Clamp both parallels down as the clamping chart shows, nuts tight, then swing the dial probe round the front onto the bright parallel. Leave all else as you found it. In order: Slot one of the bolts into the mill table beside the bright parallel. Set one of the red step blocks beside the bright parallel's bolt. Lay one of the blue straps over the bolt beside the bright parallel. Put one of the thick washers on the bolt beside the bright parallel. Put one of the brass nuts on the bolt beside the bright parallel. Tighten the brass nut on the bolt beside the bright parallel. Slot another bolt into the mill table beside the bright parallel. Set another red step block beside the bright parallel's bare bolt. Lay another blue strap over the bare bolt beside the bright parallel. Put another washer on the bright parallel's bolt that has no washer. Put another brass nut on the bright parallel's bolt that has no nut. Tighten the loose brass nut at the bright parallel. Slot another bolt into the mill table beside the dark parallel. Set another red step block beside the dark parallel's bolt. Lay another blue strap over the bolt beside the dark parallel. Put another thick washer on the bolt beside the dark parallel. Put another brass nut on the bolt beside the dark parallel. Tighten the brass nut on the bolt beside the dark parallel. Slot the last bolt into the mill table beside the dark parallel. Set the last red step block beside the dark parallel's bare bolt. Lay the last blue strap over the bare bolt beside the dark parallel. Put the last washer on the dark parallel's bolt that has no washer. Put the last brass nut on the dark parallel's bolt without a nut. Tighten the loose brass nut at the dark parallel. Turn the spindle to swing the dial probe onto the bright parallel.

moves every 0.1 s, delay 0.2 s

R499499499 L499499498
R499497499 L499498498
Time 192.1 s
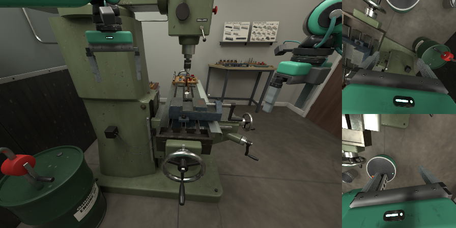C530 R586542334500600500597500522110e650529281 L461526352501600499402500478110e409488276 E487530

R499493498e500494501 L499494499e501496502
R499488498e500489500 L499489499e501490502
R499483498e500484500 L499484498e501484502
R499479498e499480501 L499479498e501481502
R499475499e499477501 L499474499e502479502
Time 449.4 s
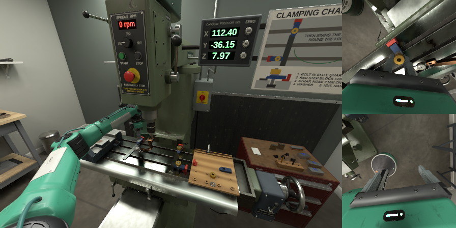C525 R636544243500600500585500447110e644531160 L446625432500600500546500411028e403580350 E532524

hold
L499500499
L499502499
L500503499
L501503499
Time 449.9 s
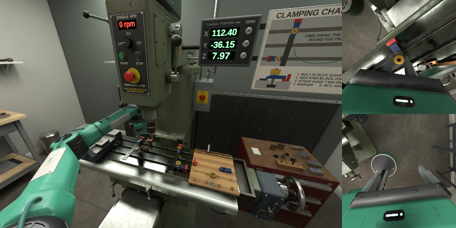C525 R636543243500600500585500447110e644531160 L445626432500600500546500411028e402580350 E532524

L501503499
L500504499
L500504499
L500503499
L500501499
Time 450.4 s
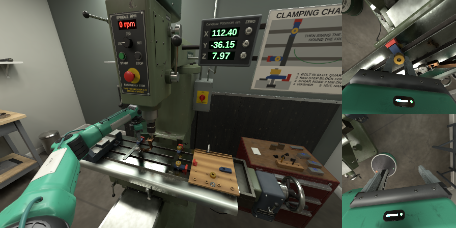C525 R636543243500600500585500447110e644531160 L446629432500600500546500411028e403581350 E532524

L500501499
hold
L500499499
hold
hold
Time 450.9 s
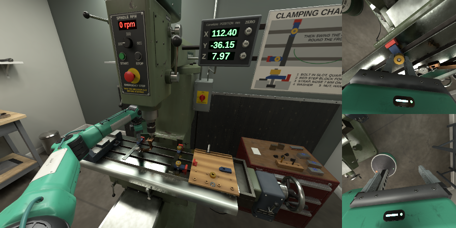C524 R636544243500600500585500447110e644531161 L446630432500600500546500411028e403581350 E532524

hold
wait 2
L500499499501523499500
L500499499501546499500
L500499499500554500500
L500499499500554500500
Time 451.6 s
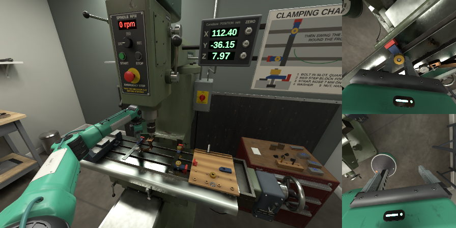C525 R636543243500600500585500447110e644531160 L446630432500600501524500403028e402581349 E532524

L500499499500555500500e502496502
L500499499500555500500
L500499499500554501500
L499499498500554501500
L499499498500554500500
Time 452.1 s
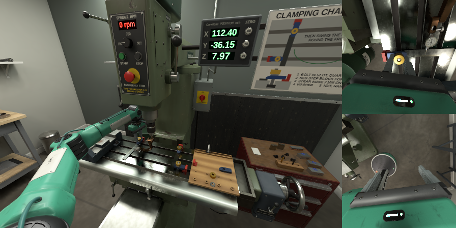C525 R636544243500600500585500447110e644531160 L446630432501600500437501422028e402580350 E532524

L499499498500554500500
L499499498500554501500e502496502
L499499498500555501500
L499499499500555501500
L499499499500555500500
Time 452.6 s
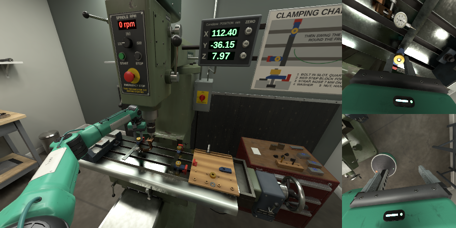C525 R636544243500600500585500447110e644531160 L446630432501600500401501513028e402579350 E532524

L499499499501554500500
L499499499501554501500
L499499499501554501500e501496501
L499499499501555501500
L499499499501555500500
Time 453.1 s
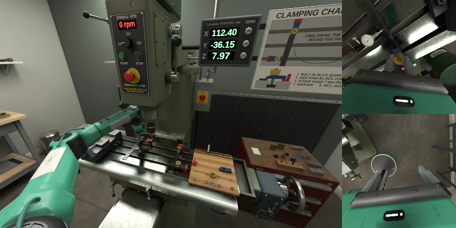C525 R636543243500600500585500447110e644531160 L446630432501600500460500592028e402579350 E532524

L499499499500555500500
L499499499500554501500
L500499499501555501500
L500499499501555500500e501495502
L500499499501554500500
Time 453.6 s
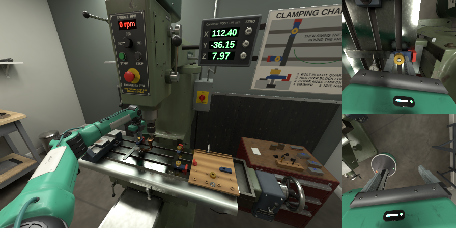C525 R636544243500600500585500447110e644531160 L446630432500600500558500582028e402578350 E532524

L500499500501555500500
L500499500500551500510
L500499500500532500509
hold
hold
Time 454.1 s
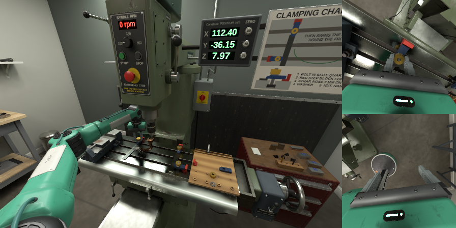C524 R636543243500600500585500447110e644531160 L446630432500600500600500495033e402577350 E532524

L500499498500496499500
L500499498500477499500
L500499499500456500500
L500499499500446500500
L500499499500444500500e502499501
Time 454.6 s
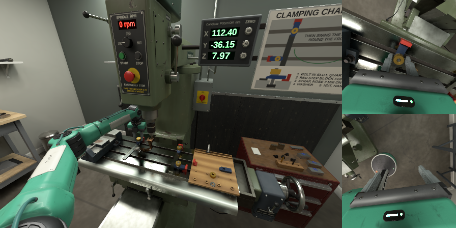C525 R636543243500600500585500447110e644531160 L446630432501600500600499499037e401577350 E532524

L499499499500443500500
L499499499500443500500
L500499498500443500500
L500499499500444499500
L500499499500445499500e503500503
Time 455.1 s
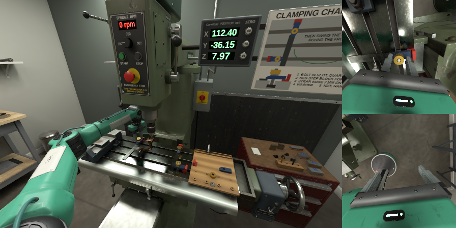C525 R636544243500600500585500447110e644531160 L446630432500600500551499586037e401578350 E532524

L499499499499444500500
L499498499499444500500
L500499498500443499500
L500499499500444499500
L500499499500444500500e503499502
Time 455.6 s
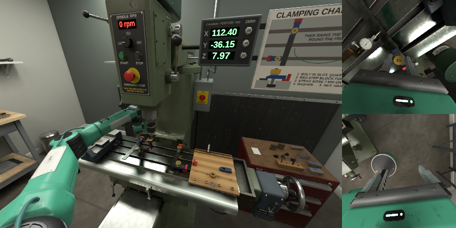C525 R636543243500600500585500447110e644531160 L446630432500600500450500586037e402578350 E532524

L500499499500444500500
L500499499500444500500
L499499498499444499500
L500499499500444499500
L500499499500443500500e502502500
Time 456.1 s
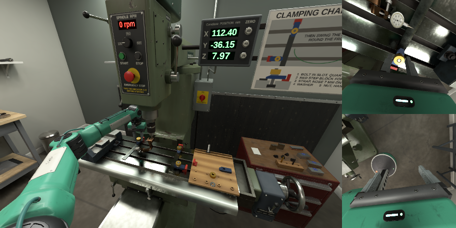C525 R636543243500600500585500447110e644531160 L446630432500600500400500498037e402579350 E532524

L500499498500444500500
L500499499500444500500
L500499499500443499500e502501501
L500499499500444499500
L499498499500444500500
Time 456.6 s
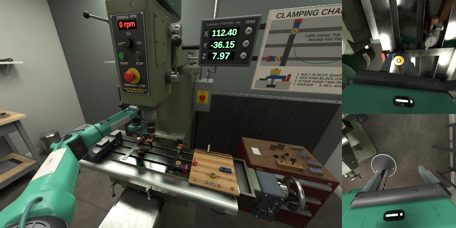C525 R636544243500600500585500447110e644531160 L446630432500600500453500412037e402581350 E532524

L500499499500444500500
L500499499500448500500
L500499498500467500500e502499502
hold
hold
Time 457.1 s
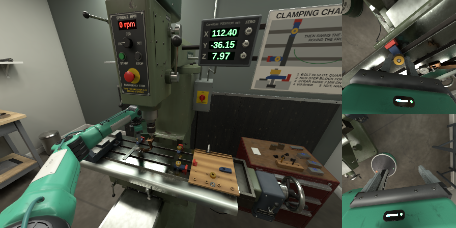C525 R636544243500600500585500447110e644531160 L446630432500600500557500418037e403582350 E532524

L500499499
L500499499500500499463
hold
L499499499500500500500
hold
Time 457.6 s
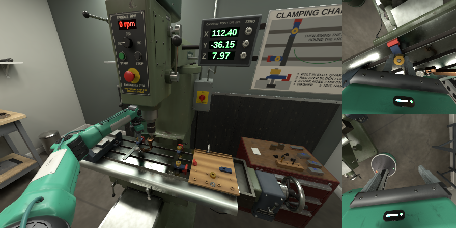C525 R636543243500600500585500447110e644531160 L446630432501600500561500420029e402581349 E532524

L500499499500504500500
L500499499500524500500
L500499499500545501500
L500499499501554500500
L499499499501556500500
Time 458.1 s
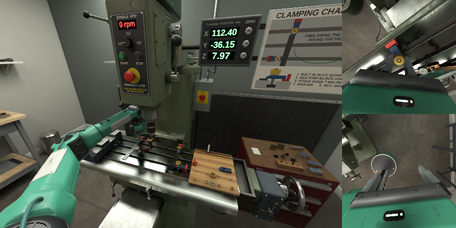C525 R636543243500600500585500447110e644531160 L446630432500600500530500405029e403581350 E532524

L499499499501556500500e500496501
L500499499500556500500
L500499499500556500500
L500499499501556500500
L500499499501556500500
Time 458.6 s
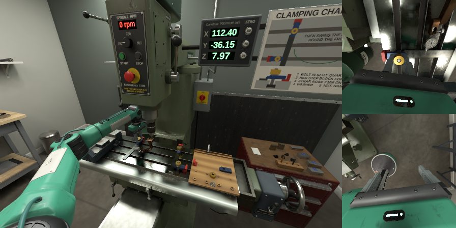C525 R636543243500600500585500447110e644531160 L446630432500600499440500420029e402580350 E532524

L500499499501556500500e501498501
L500499499500557500500
L500499500500557500500
L500499499500556500500e501496501
L500499499501556500500
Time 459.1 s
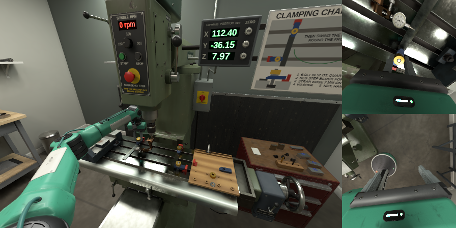C525 R636544243500600500585500447110e644531160 L446630432500600500401500514029e402580350 E532524

L500499499501556499500
L500499499500556500500
L500499499500556500500
L500499499500557500500
L500499499500557500500e501498500
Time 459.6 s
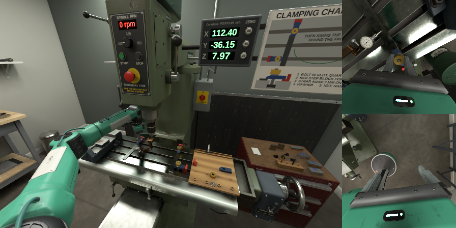C525 R636543243500600500585500447110e644531160 L446630432500600500463500593029e402579350 E532524

L500499499500556500500
L500499498500555500500
L500499498500556500500
L500499498500556500500e501497501
L500499499500556500500
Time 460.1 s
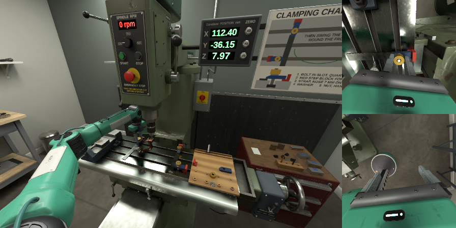C525 R636543243500600500585500447110e644531160 L446630432500600500571500570029e402578350 E532524

L500499499500557500500
L499499499500552500510
L499499499500533500508
hold
hold
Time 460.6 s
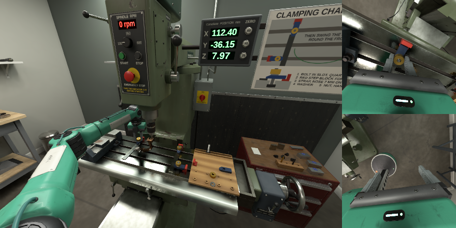C525 R636543243500600500585500447110e644531160 L446630432500600500599499489038e402577350 E532524

L500499498500496500500
L500499498500476500500
L500499499500455500500e502499501
L500499499500446500500
L500498499500444500500
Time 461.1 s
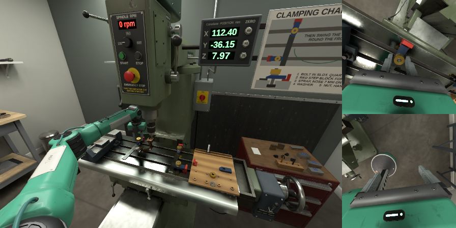C525 R636543243500600500585500447110e644531160 L446630432500600500600500509037e401577350 E532524

L500499499500444500500
L500499499500444500500
L499499499500444500500e502500501
L500498499500444500500
L500498499500443500500
